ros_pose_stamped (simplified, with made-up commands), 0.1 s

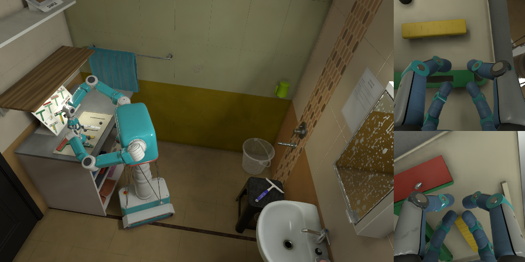R 462 -339 59, 1 0 -100, -99 11 -1, 19, tips 0 -18 121, 15 0 119, 0 14 119, -14 0 119. L 386 -177 62, -30 -49 -82, -91 -13 40, 32, tips 0 23 123, 23 0 123, 0 -23 123, -23 0 123. Base. Camera 133 1413 1541, -30 -67 -68, -94 34 7
right_pose: {position: {x: 0.4616, y: -0.3393, z: 0.0587}, orientation: {x: -0.668, y: 0.744, z: -0.004, w: 0.001}}
right_gripper: {position: 0.0188}
right_thumb: {thumb_x: 0.0000, thumb_y: -0.0182, thumb_z: 0.1207}
right_index: {index_x: 0.0146, index_y: 0.0000, index_z: 0.1193}
right_middle: {middle_x: 0.0000, middle_y: 0.0139, middle_z: 0.1192}
right_ring: {ring_x: -0.0137, ring_y: 0.0000, ring_z: 0.1193}
left_pose: {position: {x: 0.3864, y: -0.1767, z: 0.0625}, orientation: {x: 0.750, y: -0.589, z: 0.037, w: 0.298}}
left_gripper: {position: 0.0320}
left_thumb: {thumb_x: 0.0000, thumb_y: 0.0227, thumb_z: 0.1234}
left_index: {index_x: 0.0230, index_y: 0.0000, index_z: 0.1228}
left_middle: {middle_x: 0.0000, middle_y: -0.0228, middle_z: 0.1231}
left_ring: {ring_x: -0.0230, ring_y: 0.0000, ring_z: 0.1230}
base: {forward: 0.0000, left: 0.0000, turn_left: 0.000}

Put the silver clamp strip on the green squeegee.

right_pose: {position: {x: 0.4304, y: -0.3641, z: 0.0576}, orientation: {x: -0.615, y: 0.789, z: -0.004, w: 0.001}}
right_gripper: {position: 0.0350}
right_thumb: {thumb_x: 0.0000, thumb_y: -0.0240, thumb_z: 0.1233}
right_index: {index_x: 0.0247, index_y: 0.0000, index_z: 0.1234}
right_middle: {middle_x: 0.0000, middle_y: 0.0246, middle_z: 0.1233}
right_ring: {ring_x: -0.0245, ring_y: 0.0000, ring_z: 0.1234}
left_pose: {position: {x: 0.3865, y: -0.1768, z: 0.0624}, orientation: {x: 0.751, y: -0.589, z: 0.037, w: 0.297}}
left_gripper: {position: 0.0319}
left_index: {index_x: 0.0233, index_y: 0.0000, index_z: 0.1229}
left_middle: {middle_x: 0.0000, middle_y: -0.0226, middle_z: 0.1229}
left_ring: {ring_x: -0.0225, ring_y: 0.0000, ring_z: 0.1229}
base: {forward: -0.0001, left: 0.0000, turn_left: 0.001}
